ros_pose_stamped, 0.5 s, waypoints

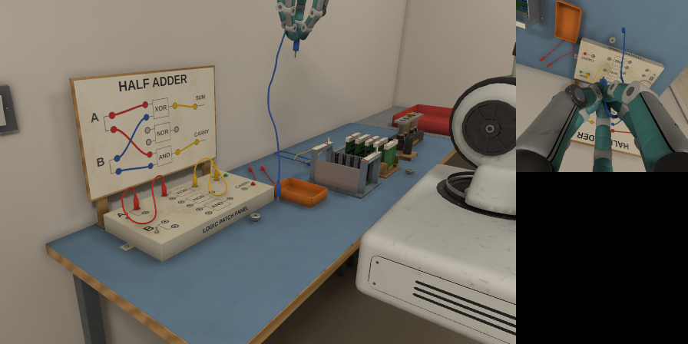R 455 -108 434, 15 -5 -99, 60 80 5, 7, tips 0 -8 148, 8 0 144, 7 12 149, -6 12 149, -9 0 145. Base. Camera 24 591 440, 56 -75 -35, -80 -61 1
pose: {position: {x: 0.4547, y: -0.1084, z: 0.4338}, orientation: {x: 0.318, y: 0.945, z: 0.000, w: 0.080}}
gripper: {position: 0.0072}
thumb: {thumb_x: 0.0000, thumb_y: -0.0076, thumb_z: 0.1482}
index: {index_x: 0.0076, index_y: 0.0004, index_z: 0.1442}
middle: {middle_x: 0.0071, middle_y: 0.0120, middle_z: 0.1492}
ring: {ring_x: -0.0063, ring_y: 0.0117, ring_z: 0.1491}
little: {little_x: -0.0089, little_y: 0.0002, little_z: 0.1452}
base: {forward: 0.0000, left: 0.0000, turn_left: 0.000}

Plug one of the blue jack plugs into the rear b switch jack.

pose: {position: {x: 0.4497, y: -0.0348, z: 0.4043}, orientation: {x: 0.217, y: 0.975, z: 0.004, w: 0.053}}
gripper: {position: 0.0000}
thumb: {thumb_x: 0.0000, thumb_y: -0.0054, thumb_z: 0.1471}
index: {index_x: -0.0063, index_y: 0.0027, index_z: 0.1353}
middle: {middle_x: 0.0048, middle_y: 0.0068, middle_z: 0.1467}
ring: {ring_x: -0.0044, ring_y: 0.0060, ring_z: 0.1465}
little: {little_x: 0.0054, little_y: 0.0045, little_z: 0.1352}
base: {forward: 0.0000, left: -0.0001, turn_left: 0.000}
